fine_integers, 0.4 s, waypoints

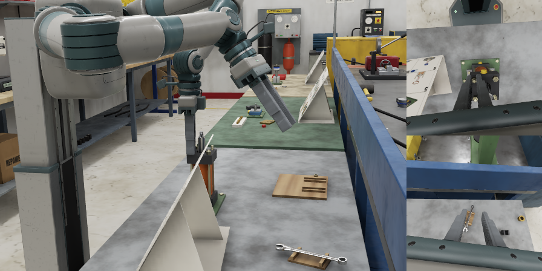R 654 -342 333, 57 -10 -82, -18 -98 0, 38. L 369 -53 187, 0 0 -100, -6 100 0, 12. Base. Camera 676 -1420 561, -19 95 -23, 98 19 -3
65388,-34226,33264,29318,-2600,9288,3838,36886,-5342,18666,896,-31361,44,1190,0,0,0

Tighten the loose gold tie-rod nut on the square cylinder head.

65395,-34212,33245,29317,-2598,9283,3838,36905,-5250,18694,-13561,-28351,-56,0,14,5,1
